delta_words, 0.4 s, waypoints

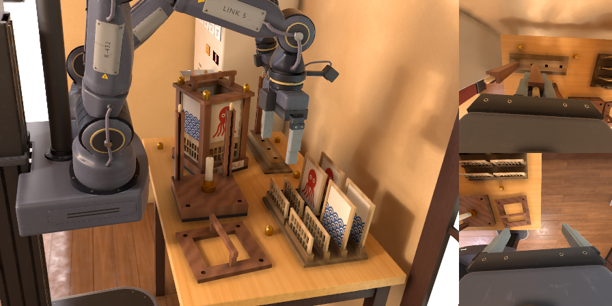R 123 391 844, 0 100 0, 32 0 -95, 110. L 174 500 1559, 20 98 5, 21 0 -98, 24. Base. Camera 756, 3 44 90, 100 -6 0

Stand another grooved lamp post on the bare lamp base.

R right 0 tipaway 0 L right 8 up 6 near 157 cw 23 close 23 B500500500
